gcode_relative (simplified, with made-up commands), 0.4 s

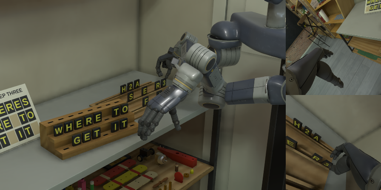R 21 -801 84, 4 -7 -100, 44 -89 8, 20, tips 15 29 124, 23 64 125, 7 64 125, -10 41 66, -22 39 60. L 505 114 261, 0 0 -100, -100 0 0, 96, tips 15 12 123, 21 -106 124, 4 -106 125, -13 -107 122, -28 -104 102. Base. Camera 1078 1220 843, -40 -85 -36, -91 42 2

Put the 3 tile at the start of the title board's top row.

T1 G91 G1 X-0.1 Y0.6 Z-8.9 A0.0 B0.0 C0.0 S16.4
T1 M100 (thumb) 0.0 3.7 0.0
T1 M100 (index) 0.1 -2.7 0.0
T1 M100 (middle) 0.0 -4.0 0.0
